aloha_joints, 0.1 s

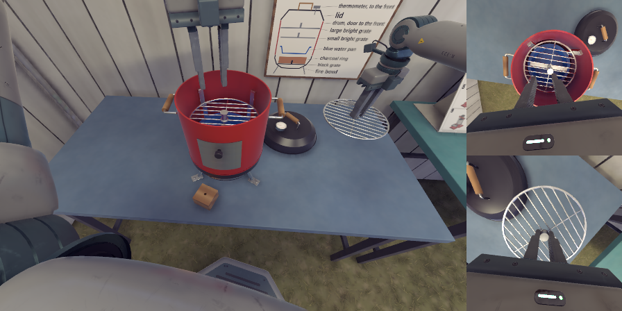R joints 99 28 -105 60 -78 84 -3, 771 -269 145, 0 0 -100, 56 -83 0, 21. L joints 122 40 -95 112 119 -95 -78, 502 179 349, 0 0 -100, 49 -87 0, 40. Torso joints 582. Camera 129 19 580, 59 17 -79, 28 -96 0
[2.138, 0.698, -1.663, 1.951, 2.073, -1.662, -1.368, 0.31, 1.731, 0.489, -1.836, 1.055, -1.357, 1.470, -0.056, 0.17, 0.582]

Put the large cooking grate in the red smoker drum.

[2.168, 0.834, -1.641, 1.976, 2.090, -1.750, -1.448, 0.31, 1.813, 0.483, -1.809, 1.162, -1.327, 1.536, 0.004, 0.00, 0.582]
